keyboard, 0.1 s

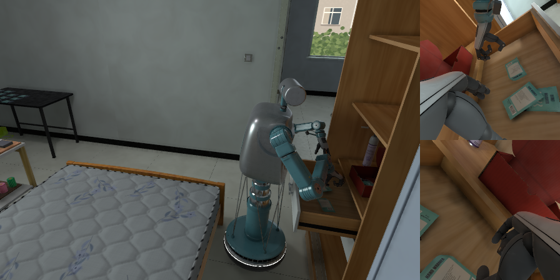R 779 983 1379, -3 100 0, 100 3 -6, 28, tips 16 17 108, 16 75 108, 6 43 74. L 792 916 1645, 0 100 0, -26 0 97, 96, tips 15 12 123, 21 -106 124, 4 -106 125. Base. Camera 1118, 1 44 90, 100 -1 0

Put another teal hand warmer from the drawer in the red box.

R> d1 f23 s2 j1 x6 thumb 0 1 0
